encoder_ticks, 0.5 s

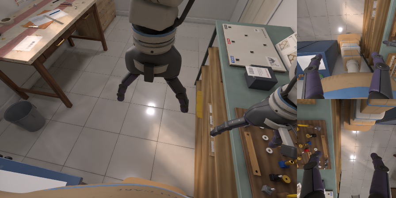R joints 111 30 -93 132 -83 19 103, 285 -198 253, 0 0 -100, 0 100 0, 126, tips 0 -74 146, 0 74 147. L joints 128 2 -88 105 -81 36 -73, 279 48 352, 0 0 -100, 0 -100 0, 126, tips 0 75 146, 0 -74 147. Torso joints 582. Base. Head 12 53. Camera 89 14 623, 58 13 -80, 21 -98 0
3314,2390,995,3554,1098,2259,3221,126,0,-74,146,0,74,147,3500,2066,1041,3244,1121,2462,1215,126,0,75,146,0,-74,147,582,0,0,2048,2186,2653

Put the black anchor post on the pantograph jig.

3314,2389,995,3553,1098,2259,3220,126,0,-74,146,0,74,147,3499,2067,1041,3243,1121,2462,1215,126,0,75,146,0,-74,147,582,-8,-1,2048,2186,2653
